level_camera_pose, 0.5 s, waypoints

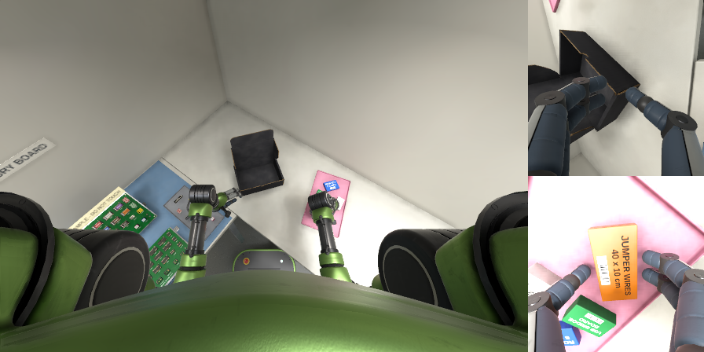R 289 914 256, 0 100 0, -96 0 -26, 60, tips 0 -39 145, 12 38 147, -12 38 146. L -131 818 303, 56 71 44, -56 71 -43, 22, tips 0 20 145, 12 -19 147, -12 -20 147. Base. Head 0 63. Camera 938, 0 89 45, 100 0 0
R572729314500600500404500474060t500500500i500500500m500500500 L467704326556571544444571457022t500500500i500500500m500500500 B500500500 E500500

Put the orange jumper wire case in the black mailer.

R572729314500600500404500474030t500514498i500488499m500488499 L467704326556571544444571457023 E501500
